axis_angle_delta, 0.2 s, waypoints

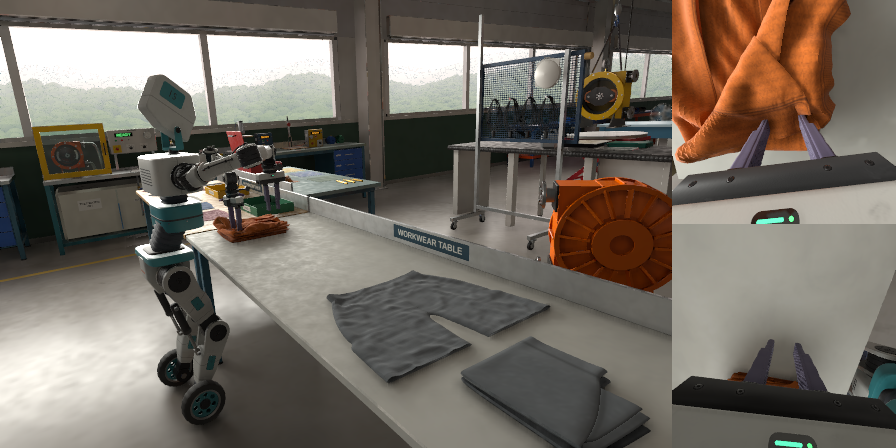R 406 -276 1000, 1 0 -100, -100 9 -1, 37. L 332 3 865, 0 0 -100, 9 -100 0, 55. Base. Camera -547 -2021 1417, 58 77 -25, 79 -61 -5

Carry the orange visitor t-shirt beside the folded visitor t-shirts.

right position: 0.0 0.0 0.0
left position: 0.0 0.0 -0.4; rotation: -0.90 0.29 -0.34 0.1; gripper: 5.1
